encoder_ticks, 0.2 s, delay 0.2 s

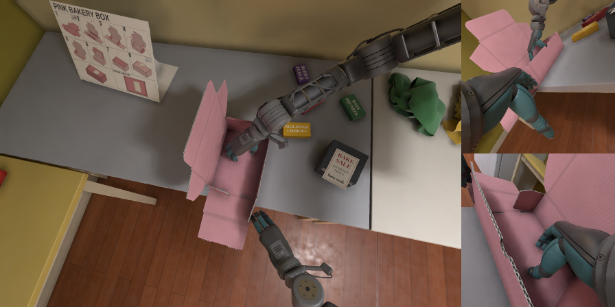R joints 39 2 -54 69 23 -56 14, 584 93 798, 1 0 -100, 80 59 1, 51, tips 15 14 124, 21 79 125, 4 80 125, -12 80 122. L joints 4 78 -43 107 133 -12 -78, 439 321 802, 22 -20 -95, -68 67 -30, 96, tips 15 12 123, 21 -106 124, 4 -106 126, -12 -107 122. Torso joints 608. Base. Camera 502 321 1545, 17 -28 -95, -96 -27 -9
2497,2070,1429,2831,2315,1408,2211,51,15,14,124,21,79,125,4,80,125,-12,80,122,2094,2936,1556,3264,3558,1909,1165,96,15,12,123,21,-106,124,4,-106,126,-12,-107,122,608,0,0,2048

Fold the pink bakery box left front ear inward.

2494,2072,1428,2833,2314,1411,2211,52,14,12,124,21,79,125,4,80,125,-12,80,122,2294,2849,1446,3159,3398,1836,1333,96,15,13,124,21,-106,124,4,-106,125,-12,-107,122,607,0,0,2048
